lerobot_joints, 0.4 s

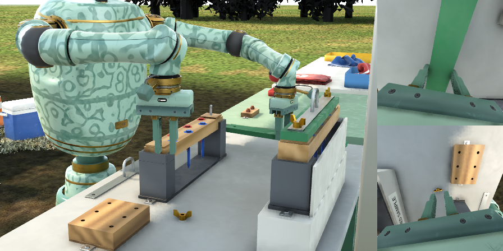R joints 100 42 -89 63 -125 111 -131, 611 -349 187, -1 1 -100, -90 -43 0, 20. L joints 90 38 -93 72 114 -94 64, 591 272 76, 1 -1 -100, 1 -100 1, 51. Torso joints 286. Base. Camera 1234 -1134 486, -57 79 -24, 81 58 0
{"right_j1.pos": 100.4, "right_j2.pos": 41.6, "right_j3.pos": -89.4, "right_j4.pos": 62.5, "right_j5.pos": -125.5, "right_j6.pos": 111.4, "right_j7.pos": -130.7, "right_grip.pos": 18, "left_j1.pos": 90.0, "left_j2.pos": 37.9, "left_j3.pos": -92.8, "left_j4.pos": 71.9, "left_j5.pos": 113.8, "left_j6.pos": -94.3, "left_j7.pos": 63.6, "left_grip.pos": 47, "t1.pos": 285.9, "forward.pos": 0.0, "left.pos": 0.0, "turn_left.pos": 0.0}

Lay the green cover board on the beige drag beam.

{"right_j1.pos": 100.4, "right_j2.pos": 41.6, "right_j3.pos": -89.4, "right_j4.pos": 62.6, "right_j5.pos": -125.5, "right_j6.pos": 111.4, "right_j7.pos": -130.6, "right_grip.pos": 18, "left_j1.pos": 95.9, "left_j2.pos": 37.4, "left_j3.pos": -92.1, "left_j4.pos": 84.5, "left_j5.pos": 119.6, "left_j6.pos": -102.5, "left_j7.pos": 62.4, "left_grip.pos": 38, "t1.pos": 285.9, "forward.pos": 0.0, "left.pos": 0.0, "turn_left.pos": 0.0}
